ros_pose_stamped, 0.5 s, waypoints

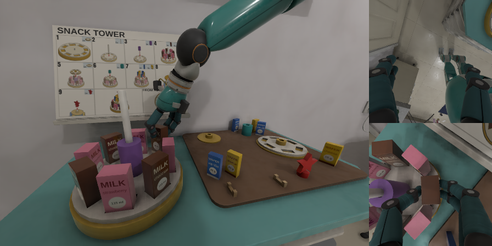R 512 -189 121, 43 19 -88, 32 -95 -5, 25, tips 0 -21 145, 12 21 146, -12 21 146. L 312 325 322, 0 0 -100, 0 -100 0, 126, tips 0 75 145, 12 -74 147, -12 -74 147. Base. Head -35 18. Camera 184 -53 262, 78 -54 -31, -57 -82 0
right_pose: {position: {x: 0.5123, y: -0.1886, z: 0.1206}, orientation: {x: -0.958, y: -0.150, z: -0.234, w: 0.064}}
right_gripper: {position: 0.0249}
right_thumb: {thumb_x: 0.0000, thumb_y: -0.0209, thumb_z: 0.1449}
right_index: {index_x: 0.0115, index_y: 0.0210, index_z: 0.1464}
right_middle: {middle_x: -0.0115, middle_y: 0.0214, middle_z: 0.1458}
left_pose: {position: {x: 0.3120, y: 0.3252, z: 0.3223}, orientation: {x: 1.000, y: 0.001, z: 0.001, w: 0.000}}
left_gripper: {position: 0.1261}
left_thumb: {thumb_x: 0.0000, thumb_y: 0.0751, thumb_z: 0.1454}
left_index: {index_x: 0.0115, index_y: -0.0741, index_z: 0.1465}
left_middle: {middle_x: -0.0115, middle_y: -0.0741, middle_z: 0.1465}
base: {forward: 0.0000, left: 0.0000, turn_left: 0.000}
head: {pan: -0.607, tilt: 0.314}

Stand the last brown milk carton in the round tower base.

right_pose: {position: {x: 0.5181, y: -0.1934, z: 0.1124}, orientation: {x: -0.965, y: -0.141, z: -0.197, w: 0.099}}
right_gripper: {position: 0.0100}
right_thumb: {thumb_x: 0.0000, thumb_y: -0.0088, thumb_z: 0.1404}
right_index: {index_x: 0.0115, index_y: 0.0099, index_z: 0.1431}
right_middle: {middle_x: -0.0115, middle_y: 0.0117, middle_z: 0.1428}
left_pose: {position: {x: 0.3120, y: 0.3253, z: 0.3223}, orientation: {x: 1.000, y: 0.001, z: 0.001, w: 0.001}}
base: {forward: -0.0001, left: 0.0000, turn_left: 0.000}
head: {pan: -0.605, tilt: 0.314}
